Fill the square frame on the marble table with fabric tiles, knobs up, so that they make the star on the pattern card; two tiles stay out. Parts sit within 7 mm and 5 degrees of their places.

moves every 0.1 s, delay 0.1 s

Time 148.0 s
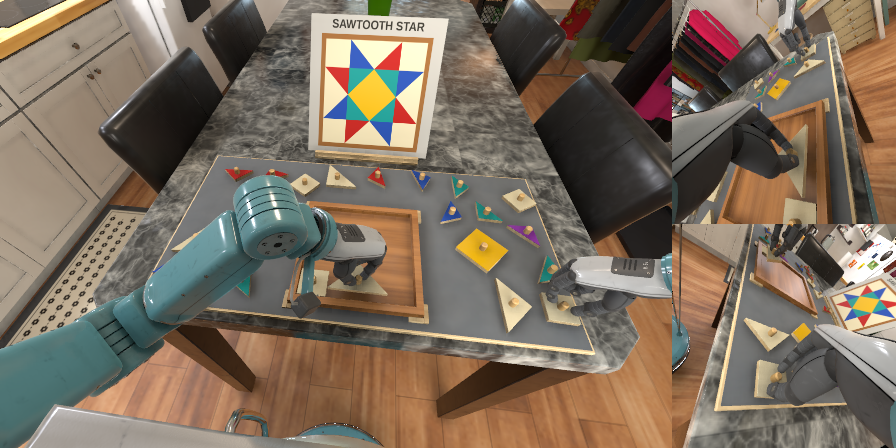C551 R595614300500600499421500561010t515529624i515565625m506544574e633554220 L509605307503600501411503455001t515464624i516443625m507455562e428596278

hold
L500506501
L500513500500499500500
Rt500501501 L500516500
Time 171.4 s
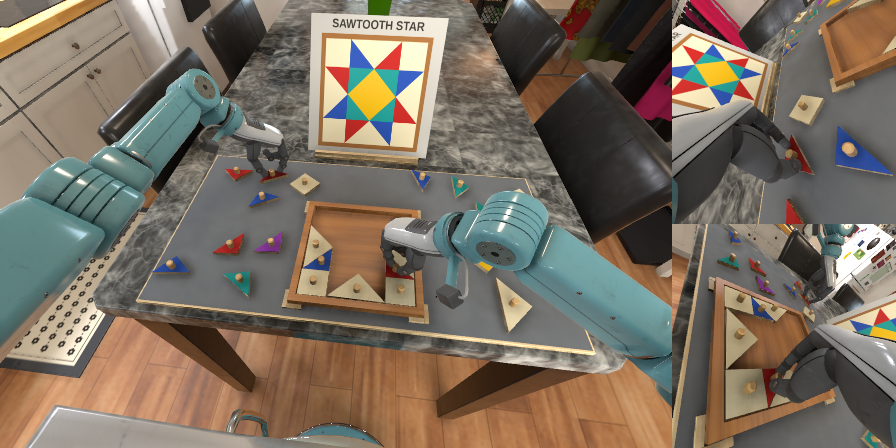C551 R527612317499600501433498574001t515535624i516557625m507545563e602584260 L463613381501600500408500461009t515470624i515436625m506456574e427562306

Rt500499500i500501500 Lt499496500i500505500
Rt500498500i500502500 Lt500496500i500504500
Rt500498500i500502500 Lt500495500i500505500
Rt500496500i500504500 Lt500498499i500502499
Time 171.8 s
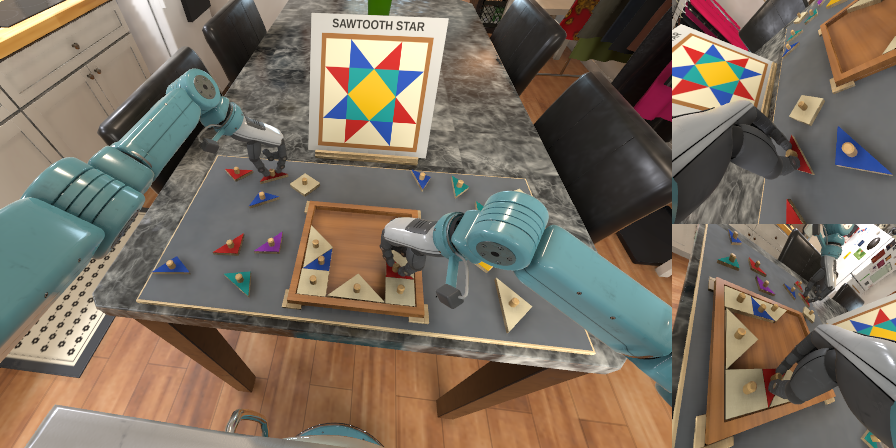C551 R527612317499600501433498574004t515533624i516559625m507545563e602584260 L463613381500600500408500461002t515466625i516441626m506456574e427562306

Ri500503500 Lt501494498i501506498m500500498
Lt501489496i502510496m501500497
Lt501488496i502511496
R500499500 L500499500t501488496i502511496m500500497
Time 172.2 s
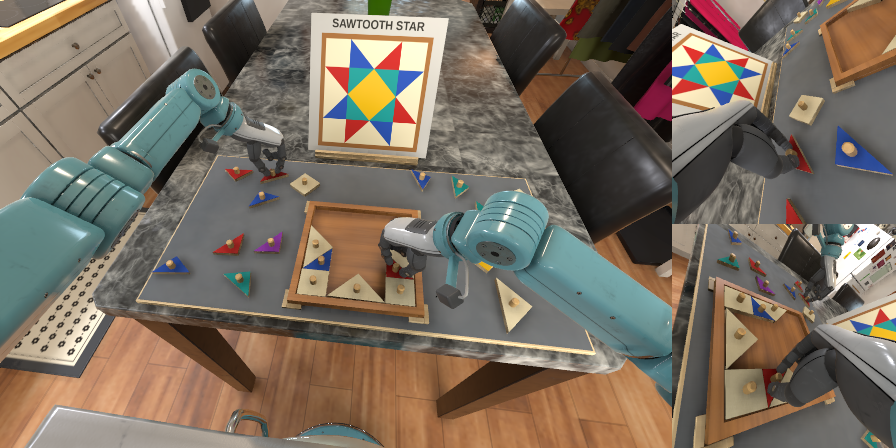C551 R527612317499600501433498574008t515530624i516563625m507544563e602584260 L463613381500600500408500461000t515465624i516442625m506456572e427562306

R500494500 L500491500m500500497
R501488500m500500502 L500481500m500500497
R504486503i499501500m500497504 L502478496m500500497
R510487506m500499507 L505480491
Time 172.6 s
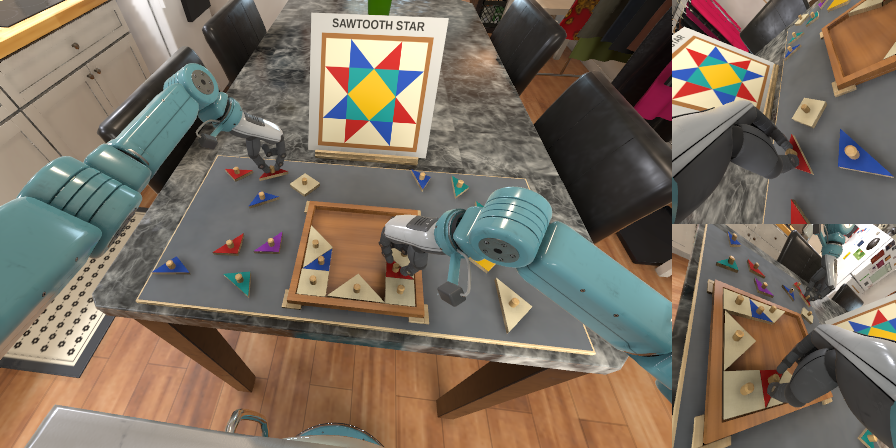C551 R527609317498600501433498574009t515530624i516563625m507544564e602582261 L463608381500600500408500461000t515464624i517442625m507456568e425562305

R520491512i499501500m500500504 L510488482500498500500m500500497
R529495518i500501500m500500503 L515494473500497500500
R537498523m500500502 L519498465500496500500m500500497
R542498526 L522498461500496499500
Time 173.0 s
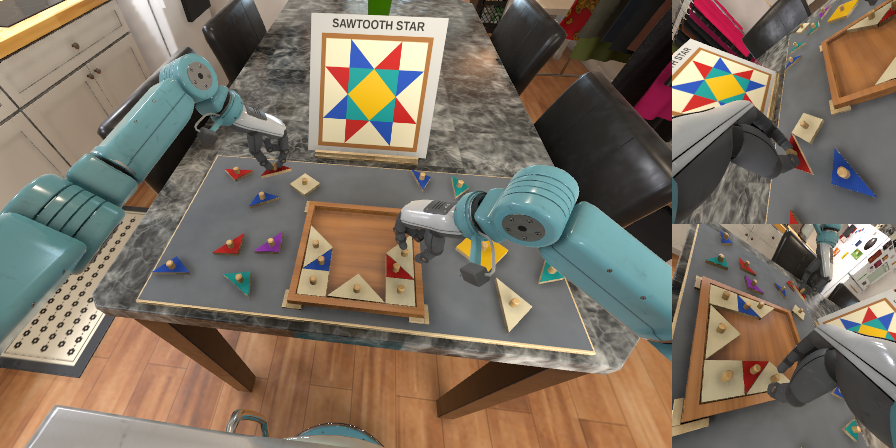C551 R536606323499600501433498574009t515530624i515565625m507543569e608578260 L468604373500600500409500458000t515464624i517442625m507456565e417569299

R544498527m500500502 L523498459500496499500
R545498527500500499500m500500502 L523498459500495499500m500499499
R545499527m500500502 L523499459500495499500
R544499527m500500502 L524499459499496499500
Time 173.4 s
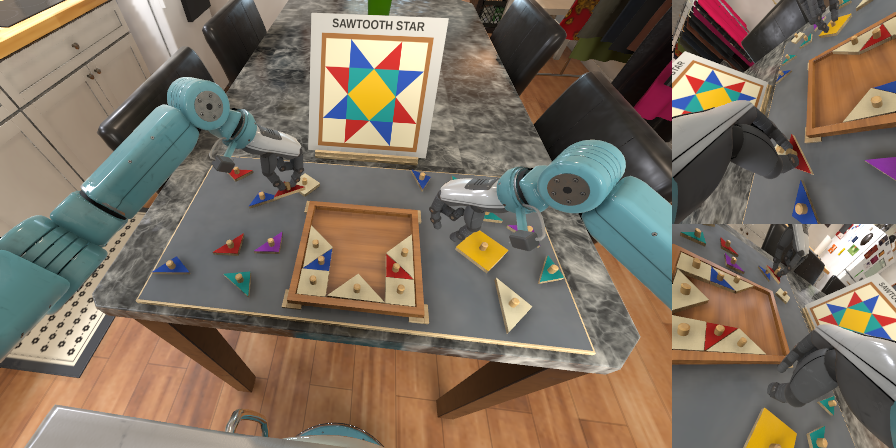C551 R555605334499600501432499574009t515530624i515565625m507543572e612572260 L477603356501600501412501452000t515464624i517442625m507455563e411577292

R544499527m499501502 L523499459499496499500
R544500527 L523500459500496499500
R544501526500500499500 L523501459500495500500
R543501526 L523502459500495500500
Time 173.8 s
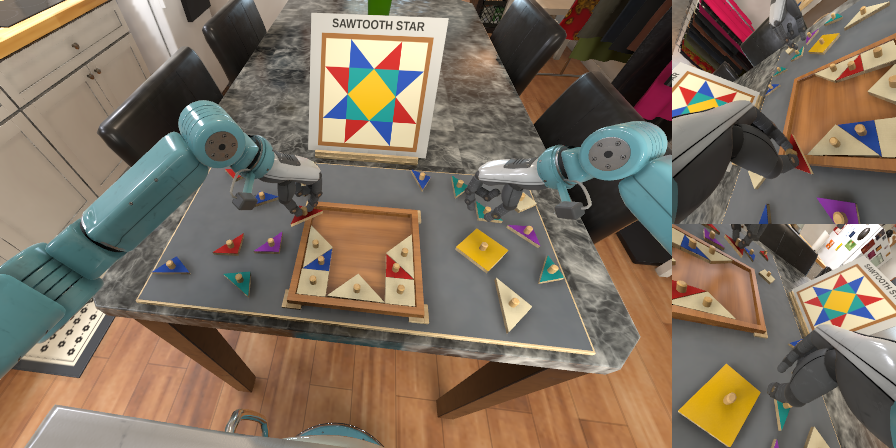C551 R573605345499600501432499574009t515530624i515565625m506543574e613568263 L487603338502600502416502446000t515464624i517442625m507455563e411583287

R544502527 L523502459499496499500
R543502527 L522502460499496499500
R539502524500500499500 L520502465500496500500
R533503521 L518503470500497500500
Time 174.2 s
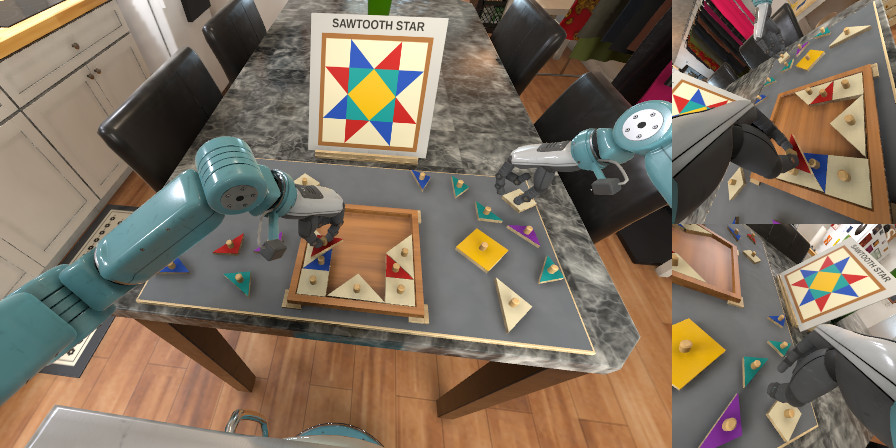C551 R591606356499600500432499573010t515530624i515565625m506543574e608563271 L496604321502600501420503441000t515464624i517442625m507455563e416588283

R524506515 L513502478500498499500
R515509509 L507502486
R507507504 L503501493500499500500
hold
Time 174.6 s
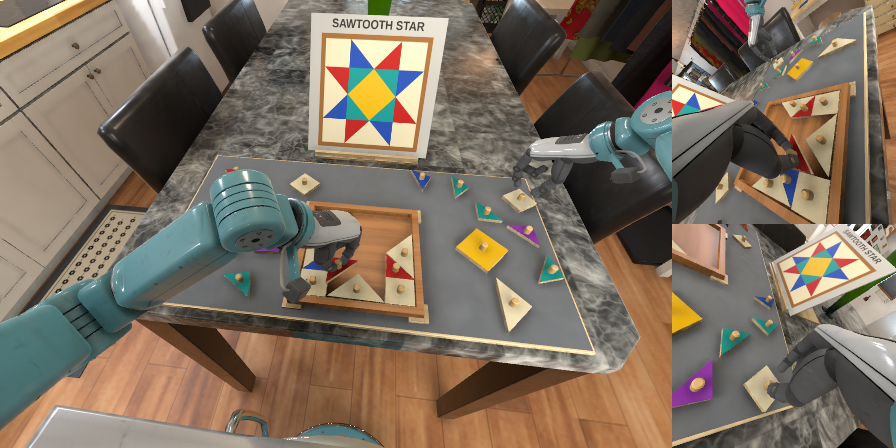C551 R600608362499600500432499573010t515530624i515565625m506543574e604559277 L501605313503600502421503438000t515464624i517442625m507455563e418591281

hold
hold
R500504500499500500500 L500507500500499500500
R500509500 L499514499500497501500
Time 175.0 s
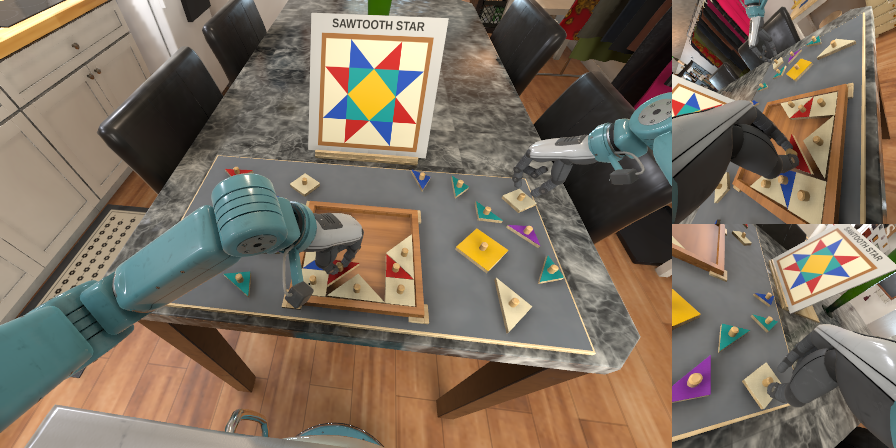C551 R600609362500600500432500573010t515530624i515565625m506543574e604559278 L501605313503600502422503438000t515464624i517442625m507455563e418591281

R499510500 L499516499
R499509500 L500513499
R500507500 L499510498
R500506500 L498507496
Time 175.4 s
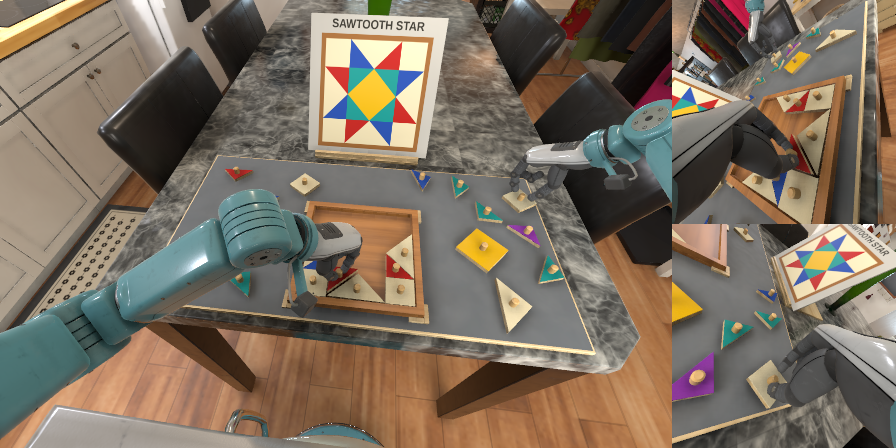C551 R600613362500600499432500573010t515530624i515565625m506543574e602560278 L501611312502600502423502436000t515464624i517442625m507455563e417593278

L498503497
L499501498
Lt502489496
hold
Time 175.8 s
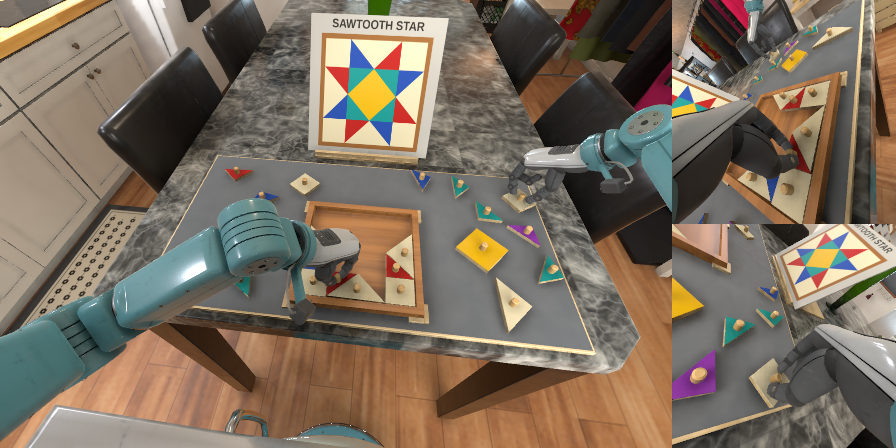C551 R600614362500600500432500573010t515530624i515565625m506543574e602561278 L500612311502600502423502436000t515464624i517442625m507455563e417593277

hold
Rt500504500i500495500 Lt501494498i500506498
Lt500500501i500501500
Ri500495500 Lt500501500i500499500
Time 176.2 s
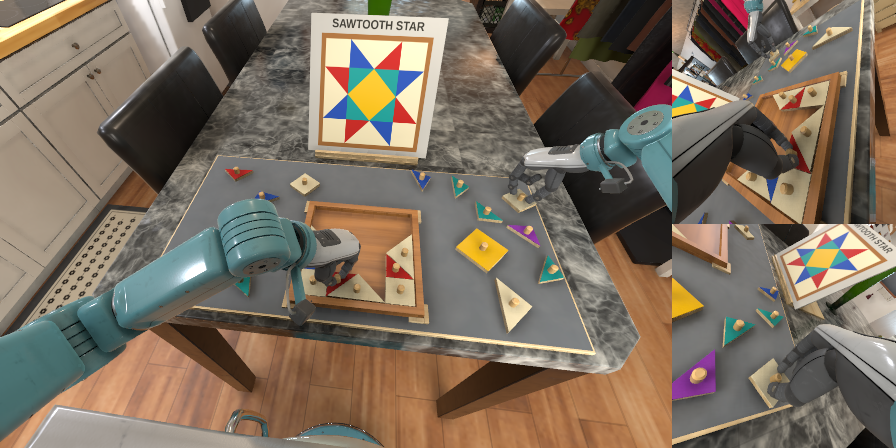C551 R600614362500600499432500573005t515532624i516562626m506543574e602561278 L500612311502600502423502436001t515465624i516442625m507455563e417593277

Rt500503500i500495500 Lt500502500i500498500
Rt500503500i500495500 Lt500502500i500498500
Lt500503500i500497500
Ri500496499 Lt500504500
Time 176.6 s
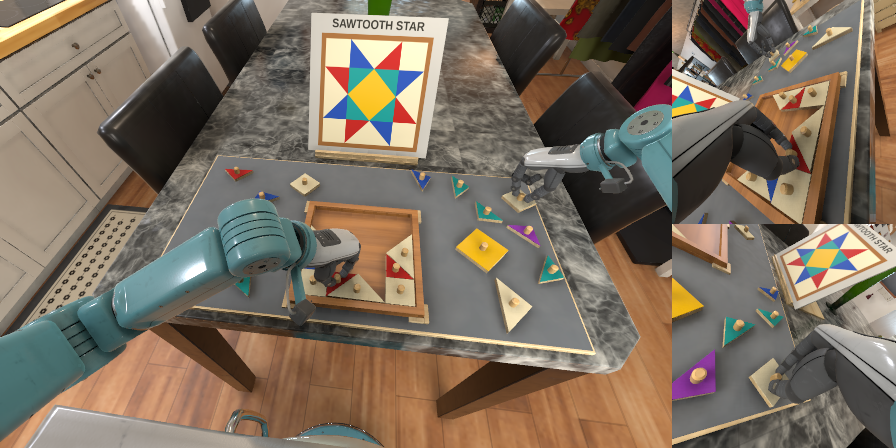C551 R600614362500600500432500573002t515534624i516558626m506543574e602561278 L500612311502600502423502436004t515466624i516439625m507455563e417593277

Rt501507498i502492497m500500498 Lt500504500
Rt501511496i502488495m501500497 Lt500504500
Rt501512495i502488495
R500495500t501513496i502488496m500500497 L500497500
R500485500m500500497 L500491500
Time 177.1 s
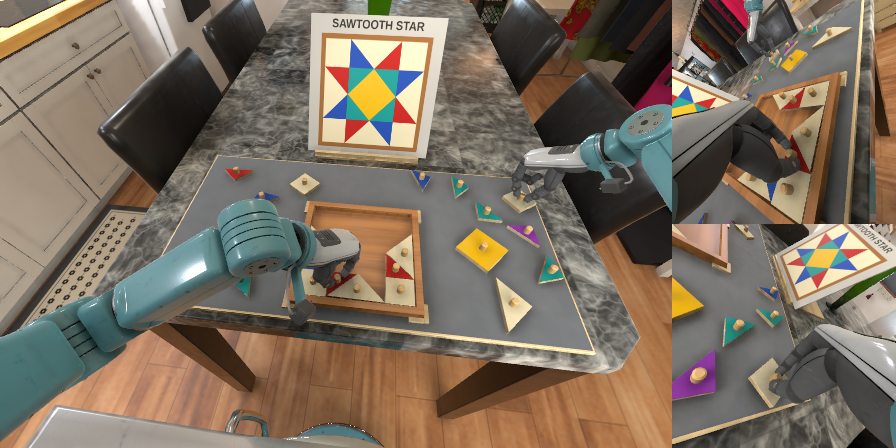C551 R600614362500600499432500573000t515535624i516556625m507544571e602560278 L500612311502600502423502436008t515470623i516438625m507455563e417593277

R498479500i502488496m500500497 L500486503i500499500m500500502
R493479498500501500500i502487495m500500497 L498486507500501500500t500500501i499499500m500499504
R483484496500504500500 L496489515i499498500m500501504
R474491493500506500500t502512496m500500497 L493493524500502500500m500501507
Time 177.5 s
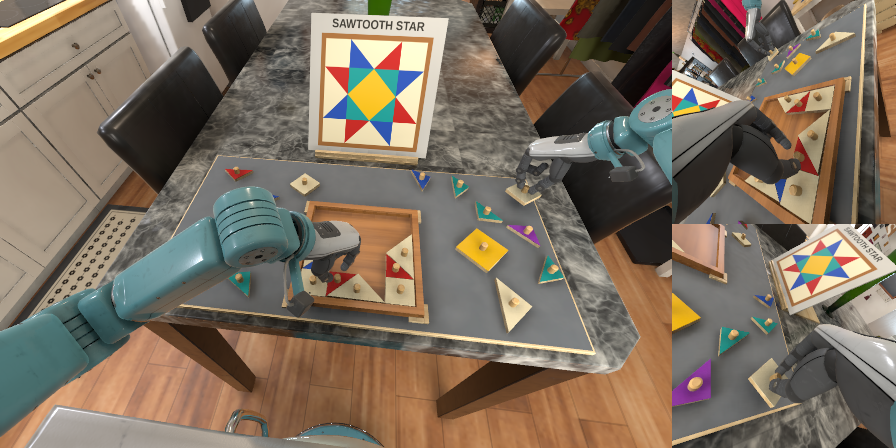C551 R598606361500600500433500574000t515535624i516557625m506544568e606560275 L500607313502600502423502436010t515471624i516437625m507455566e417591281

R464496490500508500500e512512482 L491496532500503500500
R457498488501510500500m500500497 L488498539499504500500t500501500m500499504
R452498487501511501500 L488498542499504500500m500500502
R451498487500511501500 L488498543500504500500m500500502
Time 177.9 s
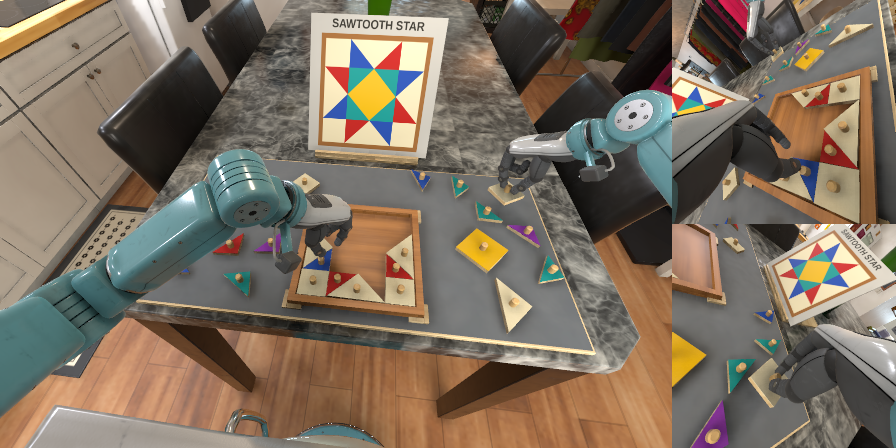C551 R583604357501600501443500582000t515535624i517556625m507544565e610566269 L496605327501600501420502440010t515471624i515435625m507456572e415586286

R452499487500511501500m500501498 L487499543500504500500
R452500487500511501500 L487500543500504501500
R452501487500510502500 L487500543500504501500m499500501
R452501488500510501500 L488500543500504500500
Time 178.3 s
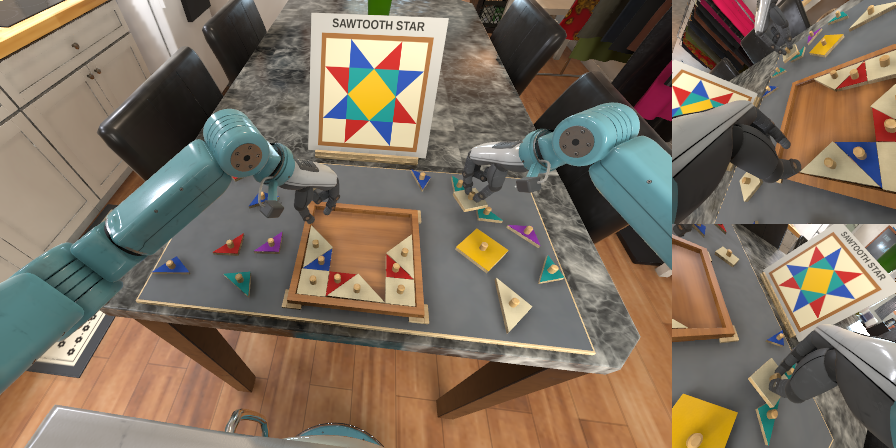C551 R562603352501600501457499590001t515535624i517556625m507545563e606571268 L490605345500600500416500445011t515471624i515435625m507456573e417580292

R452502488501511501500 L488501543500504500500
R452502488501511501500 L488502543501504500500
R455503488500510501500 L488503540501504500500
R460502489500509500500 L490503535500503500500
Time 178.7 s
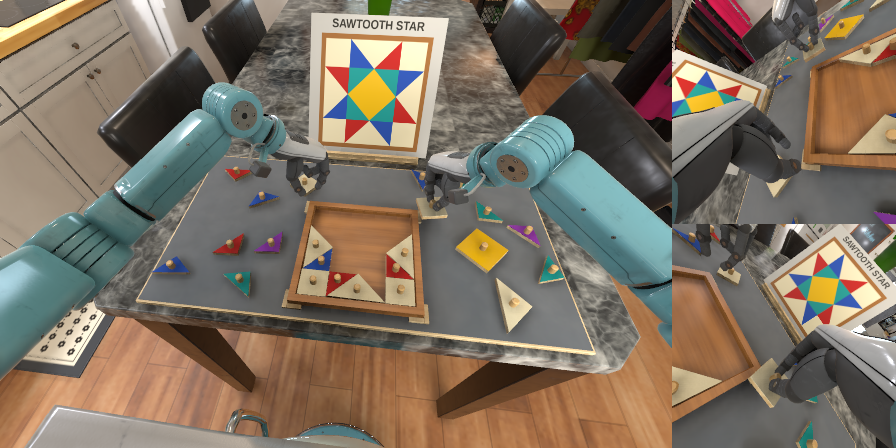C551 R542604347499600502471498596001t515535624i517556625m507545562e597576272 L485606363501600499413500450011t515471624i515435625m506456574e423573299

R469502491500508500500 L492504527500502501500
R479502494500505500500 L494508519501502501500
R489502497500502500500 L497508511
R496501499500501500500
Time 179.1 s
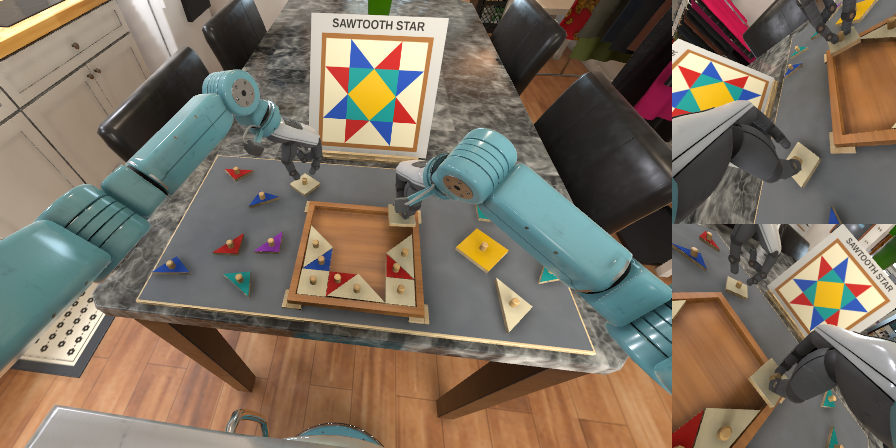C551 R531605343500600502481498598001t515535624i517556625m507545562e590579274 L482608374500600499411500454011t515471624i515435625m506456574e428569303

hold
R500500500
L499501500
R500501500
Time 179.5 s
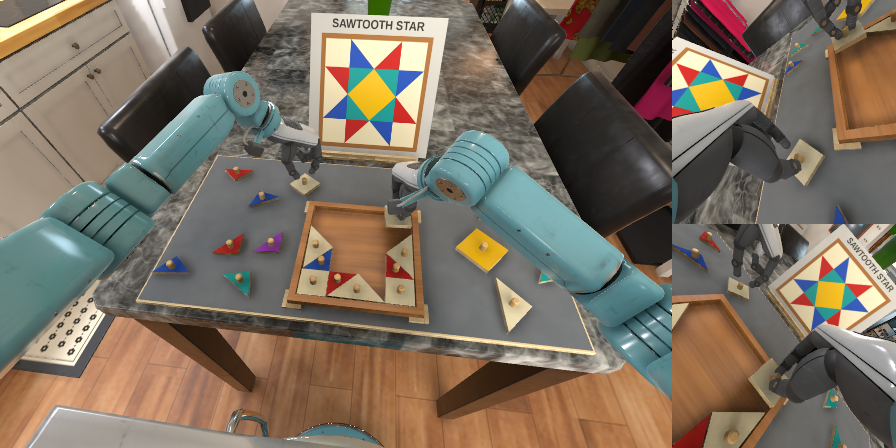C551 R530605343500600502481498598001t515535624i517556625m507545562e590579274 L482609374500600500411500454011t515471624i515435625m506456574e428569303

R501506501500503500500 L499505500
R502512501500505500500 L500508499
R501515500500504500500 L500509499
R501513500 L500508500
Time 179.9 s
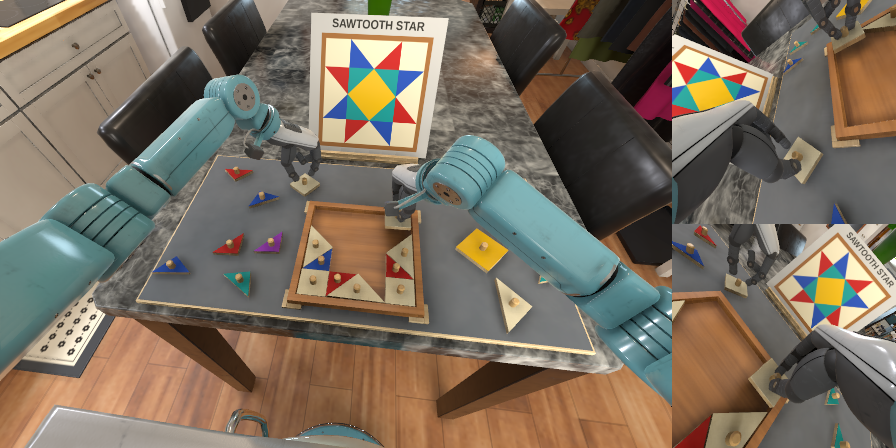C551 R531608344500600502486498599001t515535624i517556625m507545562e589581273 L482611374500600500411500453011t515471624i515435625m506456574e428570302

R503510501 L500507500
R505506501t503513496i502488496 L500505500
R504503501
hold
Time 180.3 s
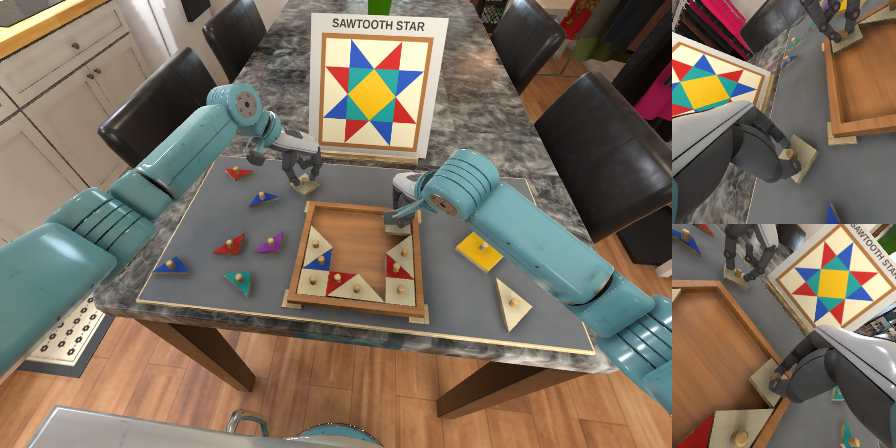C551 R532612344500600502486498599001t516535624i517557626m507545562e590582272 L482613374500600500411500454011t515471624i515435625m506456574e428571302

hold
Rt501509497i500491497 Lt500497500i500502500
Rt500503499i500497499 Lt500495500i500504500
Rt500499500i500501500 Lt500495500
Rt500499500i501501500 Lt500495500i500505500
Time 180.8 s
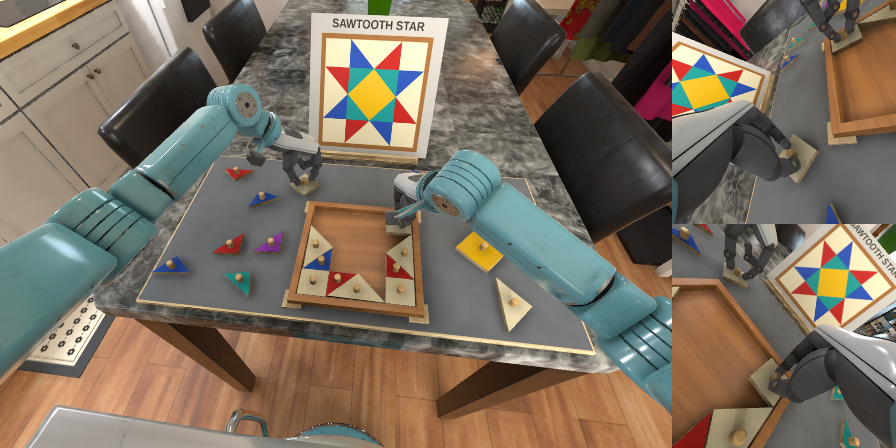C551 R532612344500600502486498599002t516534624i516558626m507545562e590582272 L482613374500600500411500454005t515467624i516438625m506456574e428571302

Rt500498500i500502500 Lt500495500i500505500
Rt500498500i500502500 Lt500500499i500505500
Rt500495500i499507500m500500502 Lt500497499i500503499
Ri499506500 Lt501492497i501507497m500500498
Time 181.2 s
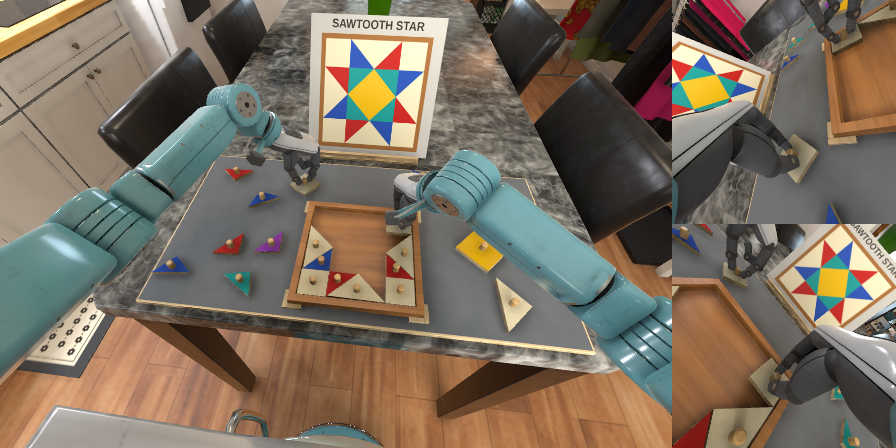C551 R532612344500600502486498599006t516532624i517561626m507545563e590582272 L482613374500600500411500454002t515466624i516442626m506456574e428571302

Rt500495500m500500505 L500501500t502486496i502510496m501500497
Rm500499508 Li502510496
R500499500 L500499500t501487496i502510496m500500497
R500494500m500500504 L500491500m500500497
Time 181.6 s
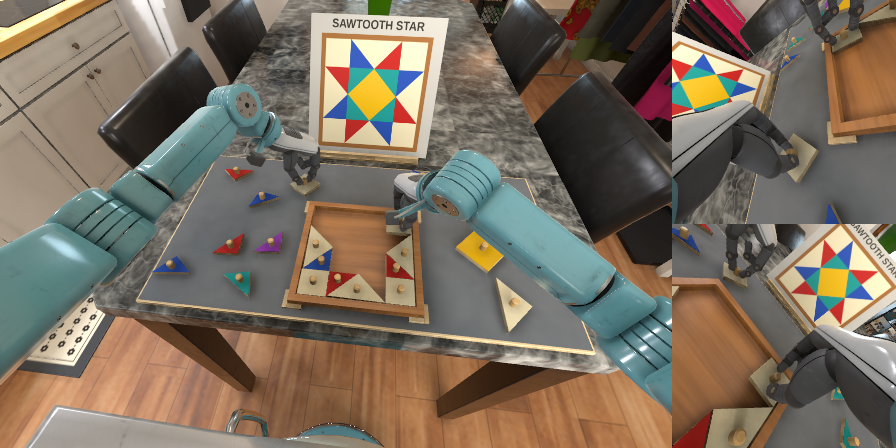C551 R532612344500600502486498599012t515527624i516565626m507544570e590582272 L482613374500600500411500454000t515464624i516442625m507456571e428571302

R500488501t499501500m500500502 L500481500t501492498i501507498m500500497
R502485504m500500502 L502477497500498500500t500496499i500504499m500500497
R504486509500499500500t500502500 L504480493500495500500m500500497
R509490519500497500500m500500502 L507488486500490500500t501496499m500500497
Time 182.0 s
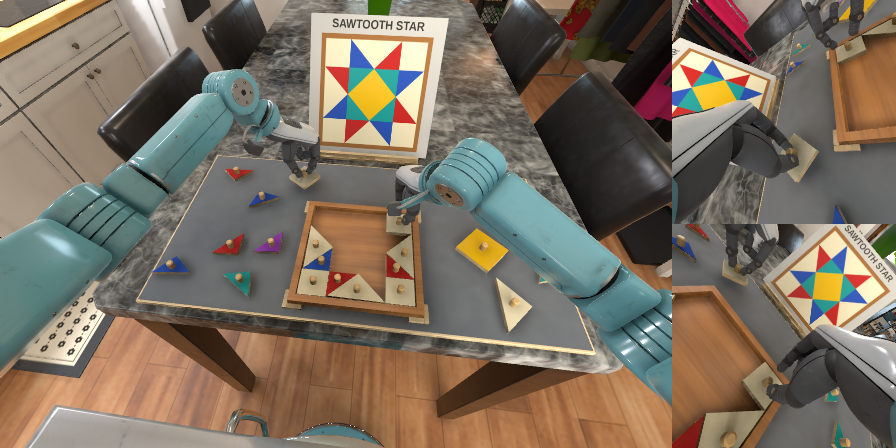C551 R533607346500600502486498599011t515528624i516565626m507544573e590579274 L483605373500600500413500451001t515464624i516441625m506456567e426569302

R514494528499496500500 L511494479500486500500t501495498i501506498
R518497535499495500500e500482513 L514497473501482499500t501493498i501507498m500500498
R520498539500494500500 L516498470501480499500t501492497i501508497m500500498
R521499541500494500500 L516500468500479499500t501491497i502509497
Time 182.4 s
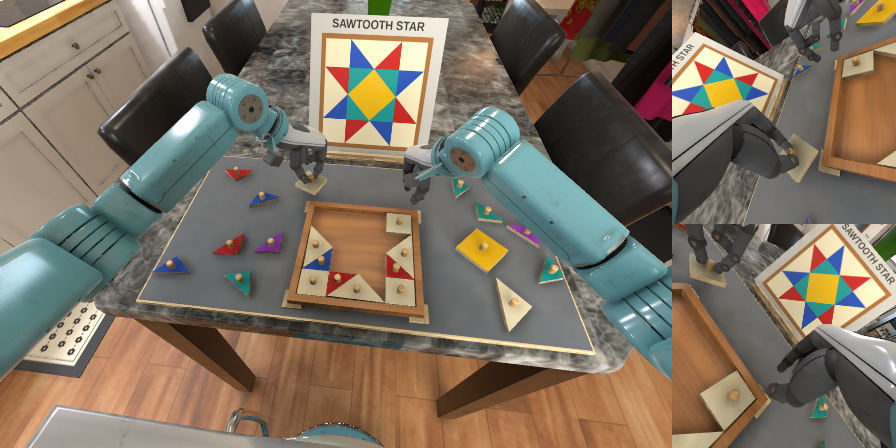C551 R540605359500600501479499598010t515529624i516565626m507544574e589573279 L488604363500600501428501431001t515464624i516442625m507455564e422576297

R521501541500494500500 L516502468500479499500t501489497i502510497
R519502537500495500500 L514502472500481499500t501488496i502511496m500499499
R516503531500496500500 L513502476500483499500
R511507522500497499500 L509503483500488499500i501512496
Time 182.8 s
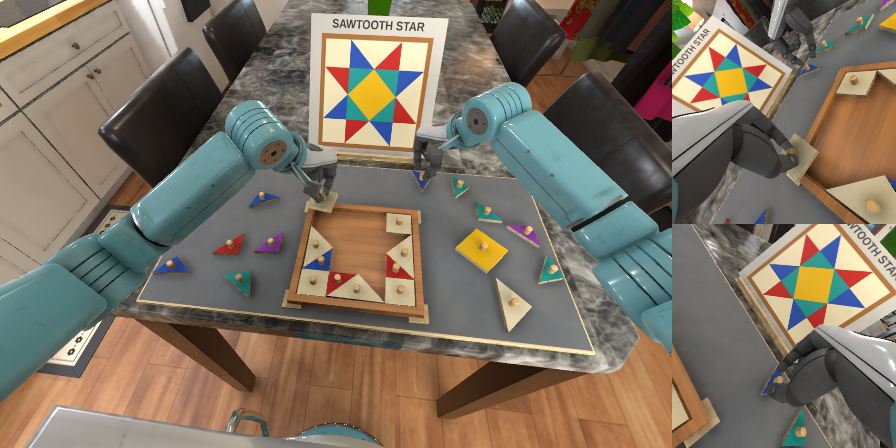C551 R548606375500600500471500596010t515529624i516565626m507544574e584566286 L494604351501600502450502414000t515464624i516442625m507455563e424583292

R507510514 L506502489500493500500
R504508507501499500500 L502501495500497500500
L501500498500499500500t501493498i501508497
Lt501496499i501505498
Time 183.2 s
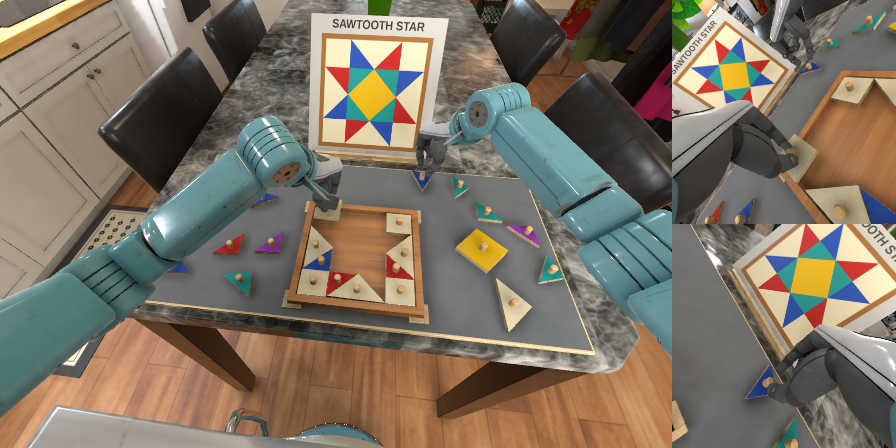C551 R550609379500600500469500595010t515529624i516565626m507544574e581564288 L495605348501600503456503410000t515464624i516442625m507455563e425585291

Lm500501501
hold
R499502500 L499504500499499500500m500501502
R499506500 L499511500499498501500
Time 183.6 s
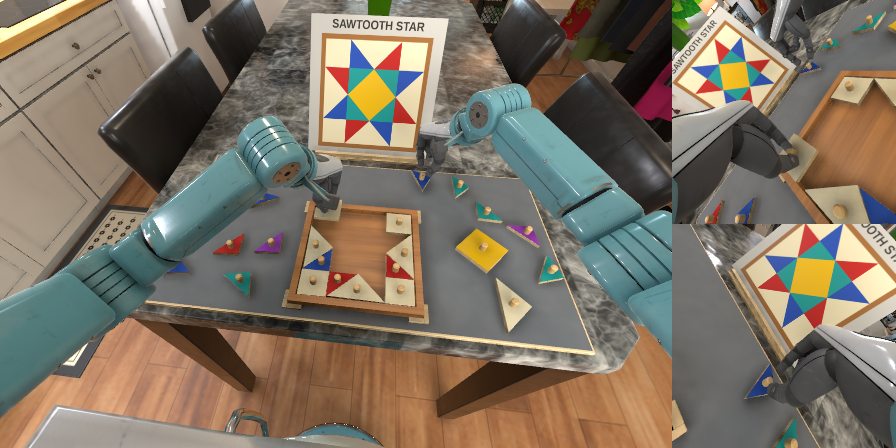C551 R550609379500600500469500595010t515529624i516565626m507544574e581564288 L495605348501600502456502410001t515464624i516442625m507456564e425585291

R499509500 L499515500499498501500
R500510500 L500515499
R500509500 L498512500
R500507500 L496508502
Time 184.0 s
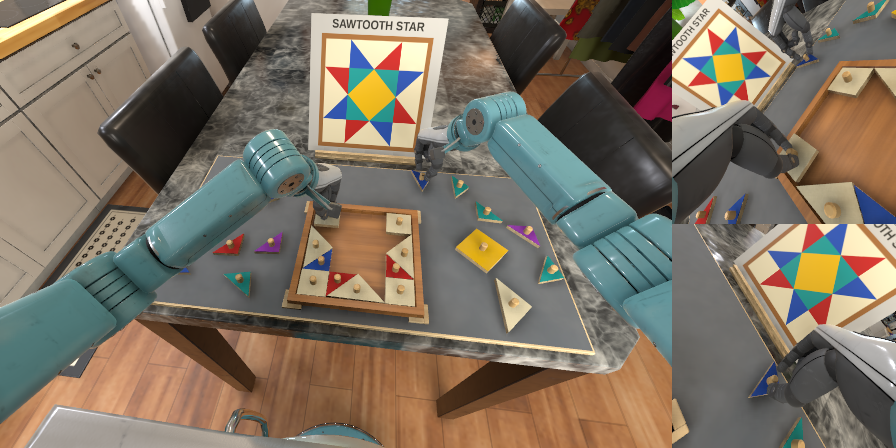C551 R550613379500600500469500595010t515529624i516565626m507544574e580566287 L495611348500600501458501409001t515464624i516442625m507456565e425587289

L496504503
R500501500
hold
hold
Rt500503501i500493500 Lt500498499i500502499
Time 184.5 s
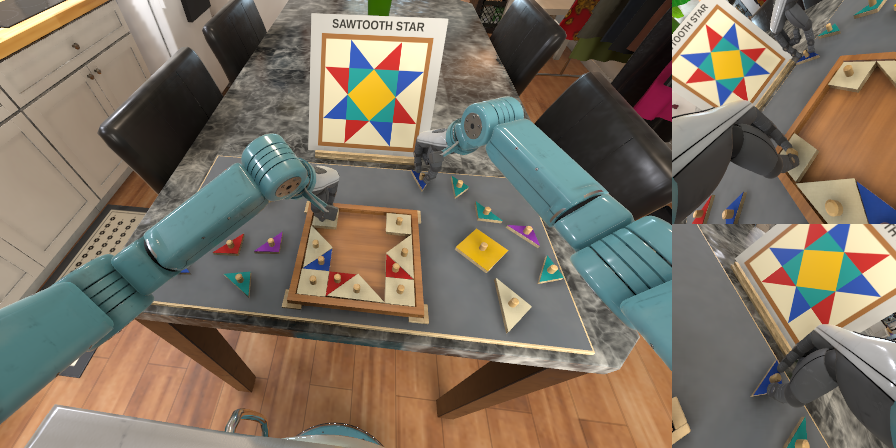C551 R550614379500600500469500595010t515529624i516565626m507544574e579566287 L494612348500600501458501409001t516464624i516442625m507456565e424587289

Lt499500500i500500501
Rt500504500i500493499 Lt500501500i500499500
Rt500506500i500495500 Lt500502500i500498500
Rt500506500i500497500 Lt500502500i500497499
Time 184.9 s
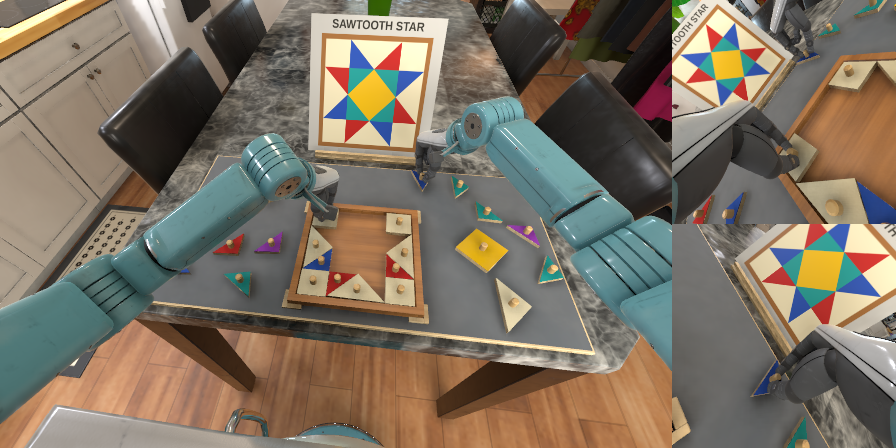C551 R550614379500600500469500595003t515533625i516558626m507544574e580566287 L494612348500600501458501409002t516466624i516440625m507456565e424587289

Rt500505498i501495498 Lt500503500i500497500
Rt501508497i502490496m500500497 Lt500504500
Lt500504500
R500495500t501509497i502490497m500500497 L500497500t500504500
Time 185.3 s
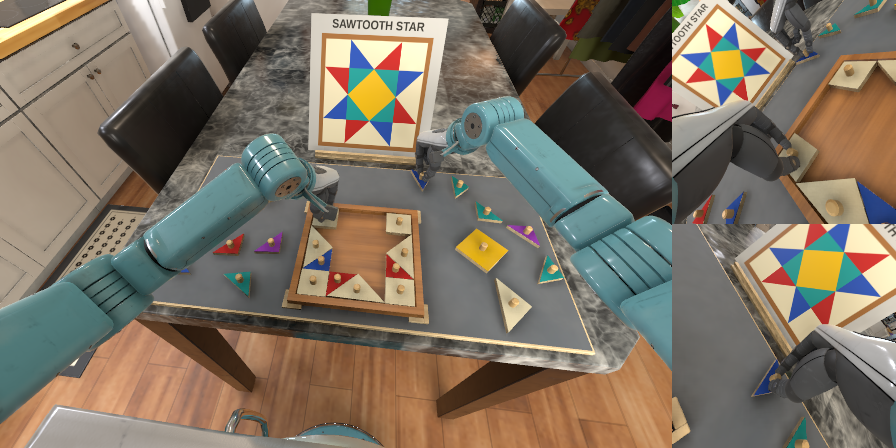C551 R550614379500600500469500595001t515534624i516557625m507544572e580566287 L494612348500600501458501409006t516468624i516438625m507456565e424587288

R500486500t501511496i502488495m500500497 L500491500
R499479498m500500497 L498487499m500500502
R496478493500499500500t501512496i502487495m500500497 L495486498500503500500i499499500
R492484484500497500500t501513496m500500497 L490489496500507500500i499498500m500503504
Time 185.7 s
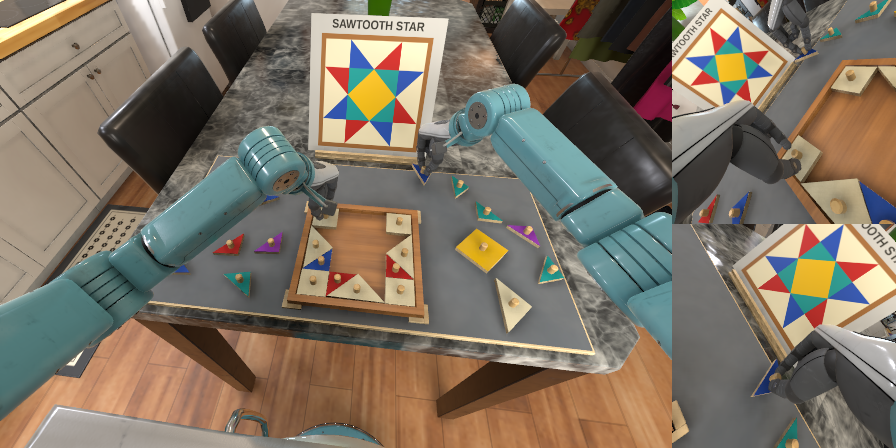C551 R549607377500600500469500595001t515534624i517556625m507544569e582564287 L493608348500600501456501410009t515471624i516437625m507456566e424585289

R487491474500495500500 L484492494500512500500m500502505
R484497465499493500500m500500497 L477496491499516500500
R480498459500492501500e521513483 L472497490499519500500
R478498455500491501500m500500497 L469498489500521500500m500500502
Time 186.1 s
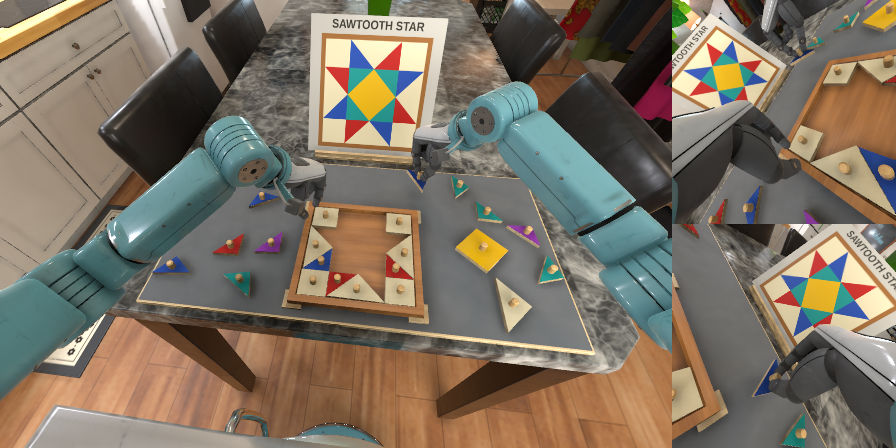C551 R542604364500600501461499592000t515535624i517556625m507544565e590570281 L484605344501600501438501422009t516471624i515435625m507458571e412583287

R478499453500491500500 L469499488500522500500
R477500453499491500500 L470499488499522500500m500499502
R477500454499491501500t502513496m500501499 L470500489499521500500
R478501454499491501500 L469501489499521500500
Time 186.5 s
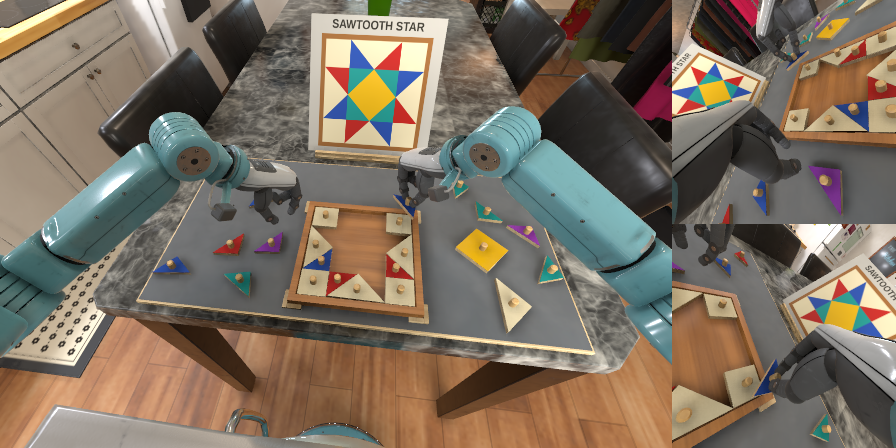C551 R533603345499600502449498586000t515535624i517556625m507544563e596575274 L471605339501600500417501445009t516471624i515435625m507457573e399578282

R478502454500491500500 L469501489500521500500m499499501
R477502454500491500500 L469501489500521501500
R477502454500491501500 L469502489499522501500
R479503457500491501500 L471503489499521500500
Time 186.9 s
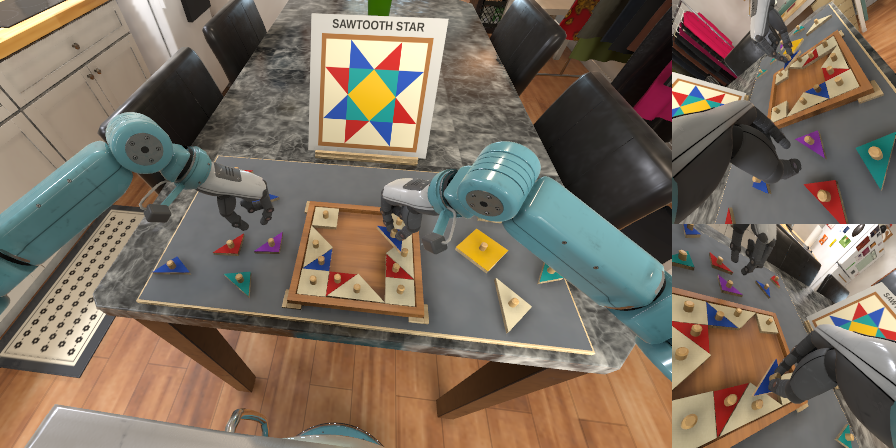C551 R524604325498600503439497579001t516535624i517556625m507545563e598579269 L458606335500600500404500473010t516471624i515435625m506457574e390573278

R482504461499492500500 L475503491500518500500
R486503470499494500500 L481505493500514501500
R490502480499496500500 L487508495499509501500
R494502489 L492508497499505500500
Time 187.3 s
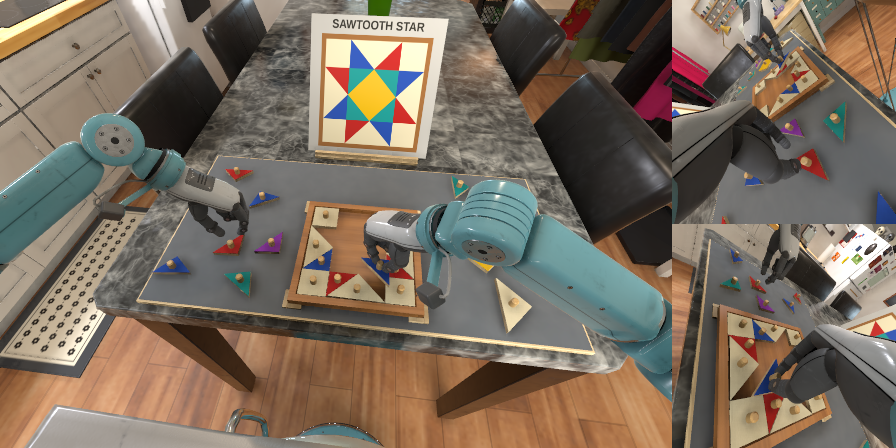C551 R518605312498600502432497573001t516535624i517556625m507545563e598582266 L450608331500600500400500494010t516471624i515435625m506457574e387571275

hold
L499501500
hold
hold
R501506500500501500500 L501504500
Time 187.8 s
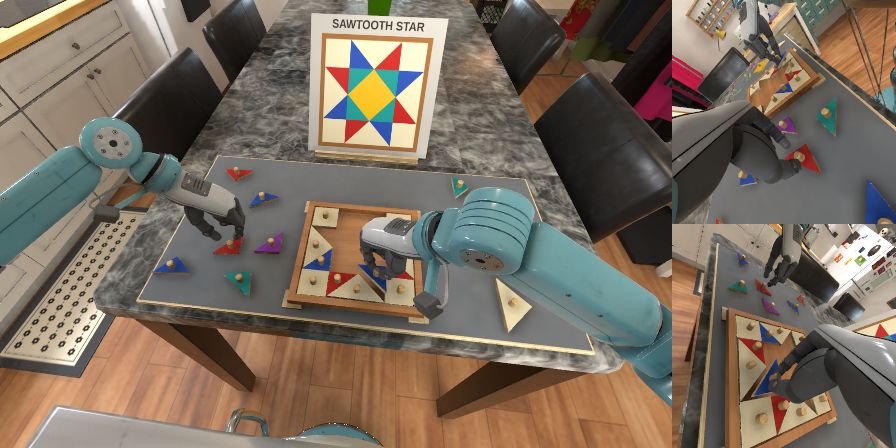C551 R517605311498600502432498573001t516535624i517556625m507545563e597583266 L449609331500600500400500495010t516471624i515435625m506457574e386571275

R501512500500503499500 L502508499
R501515500 L501510499
R500514500 L500510499
R501510497 L500508500
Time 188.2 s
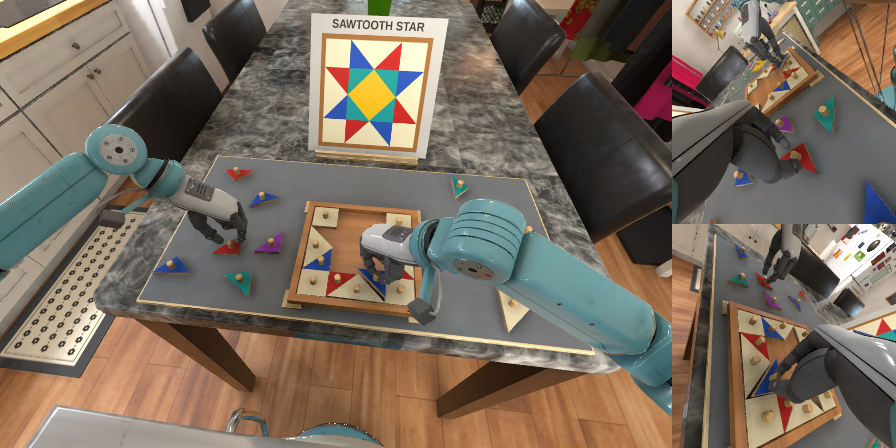C551 R517611311499600501433498575001t516535624i517556625m507545563e597585263 L449612331500600500400500495010t516471624i515435625m506457574e387572274

R501506495 L500505500
hold
L500501500
Rt503512496
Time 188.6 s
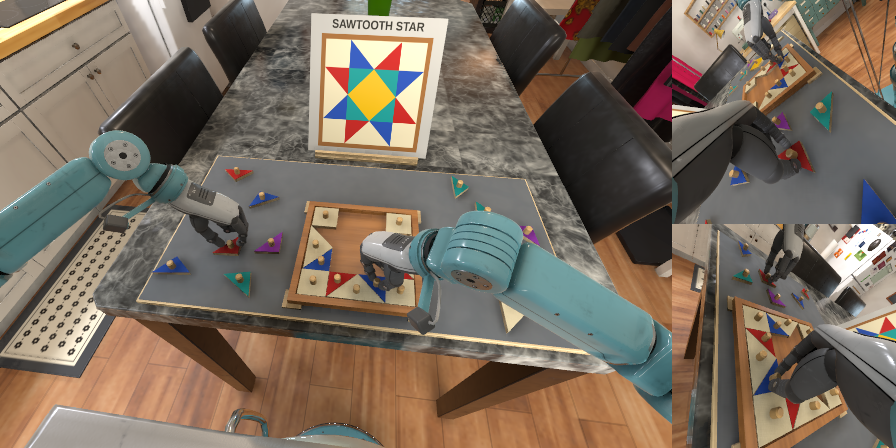C551 R518612310499600502433498575001t516535624i517556625m507545563e598585262 L449614331500600500400500495010t516471624i515435625m506457574e387573274

hold
Lt500500501
Lt499500501
Rt502509498i501491497 Lt499498500i500502500
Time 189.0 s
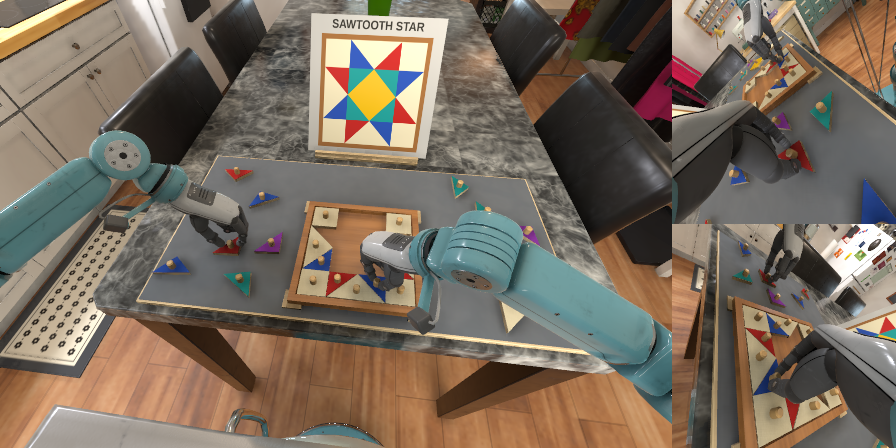C551 R518612310499600502433498575001t516535624i517556625m507545563e598585262 L449614331500600500400500495010t515471624i515435625m506457574e387573274

Rt500503499i500497499 Lt499495500i500504500
Rt500499500i500501500 Lt500494500
Rt500499500i500501500 Li500504500
Rt500498500i500502500 Lt500495500i500504500
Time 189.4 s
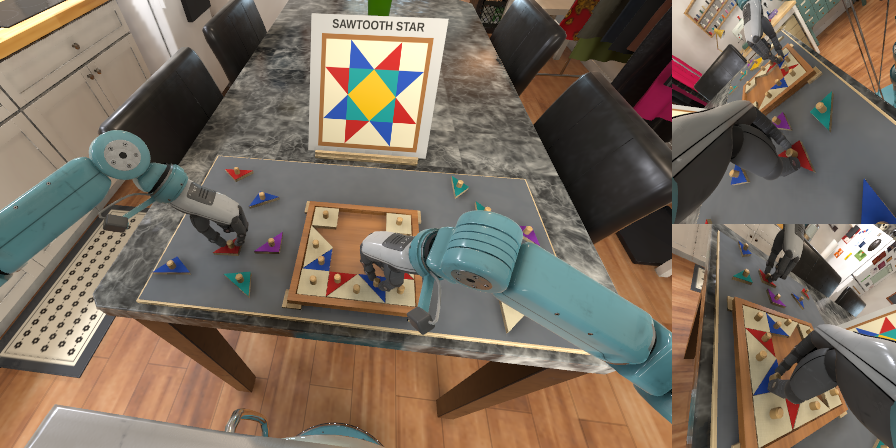C551 R518612310499600502433498575003t516533624i517558626m507545563e598585262 L449614331500600500400500495004t515467625i515439625m506457574e387573274

Rt500498500i500502500 Lt500495500i500504500
Rt501496500i500504500 Lt500496499i500502499
Rt500497500i499505500m500500502 Lt501492497i501506498m500500498
Lt501488495i502511496m500500497
